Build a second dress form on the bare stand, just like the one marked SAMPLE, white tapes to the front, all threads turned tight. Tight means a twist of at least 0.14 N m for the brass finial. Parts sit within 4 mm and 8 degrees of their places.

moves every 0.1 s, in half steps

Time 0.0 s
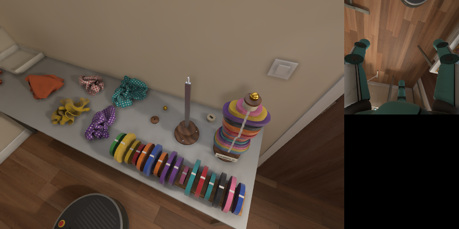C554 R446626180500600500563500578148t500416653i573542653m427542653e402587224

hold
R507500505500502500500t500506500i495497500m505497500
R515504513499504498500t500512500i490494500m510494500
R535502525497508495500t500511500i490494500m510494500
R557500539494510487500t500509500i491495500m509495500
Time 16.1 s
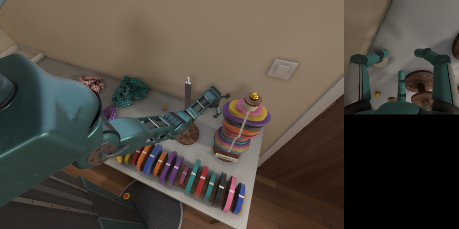C554 R542703395499600500466500406067t500458652i536521653m464521653e490637333

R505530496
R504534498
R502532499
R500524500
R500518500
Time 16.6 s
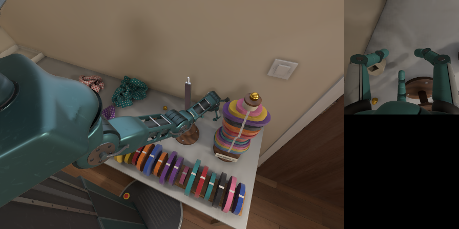C554 R543711395499600500466499406067t500458652i536521653m464521653e492635334

hold
hold
hold
R498492501
R498480501
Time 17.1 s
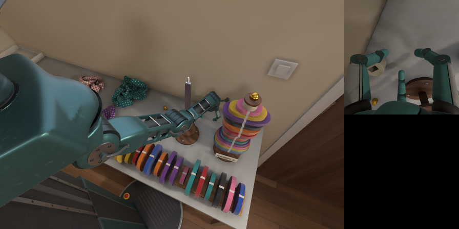C554 R543711395500600500466500406067t500458652i536521653m464521653e492635335

R498468501
R495460504
R491466518
R485478532
R478492542
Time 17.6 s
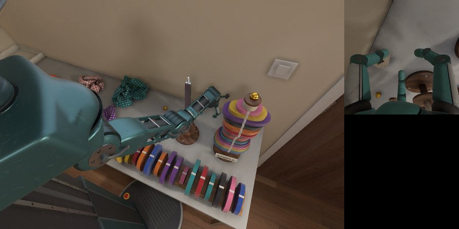C554 R542704397499600500465500406067t500458652i536521653m464521653e490636335

R470492562
R460496573
R489508510497502499500 B500500500
R486510512497500499500
hold
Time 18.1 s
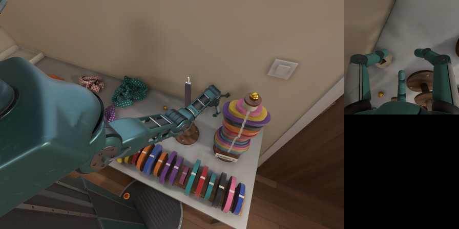C554 R543704398499600500464500407067t500458652i536521653m464521653e490635336

hold
hold
R497504508497500499500 B500500500
R502502504
R505500502
R508500498
